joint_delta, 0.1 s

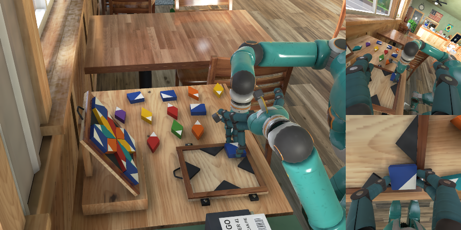R joints 121 27 -68 84 -90 98 -17, 485 80 33, 0 0 -100, 18 -98 0, 52, tips 0 -35 145, 12 34 147, -12 34 147. L joints 68 60 27 99 121 -91 84, 490 251 298, 20 -96 -21, -90 -26 35, 126, tips 0 75 145, 12 -74 147, -12 -74 147. Torso joints 317. Base. Camera 659 1076 801, 2 -84 -55, -100 -3 1

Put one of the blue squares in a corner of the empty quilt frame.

R500500501500501500500485t500506499i500496500m500496500
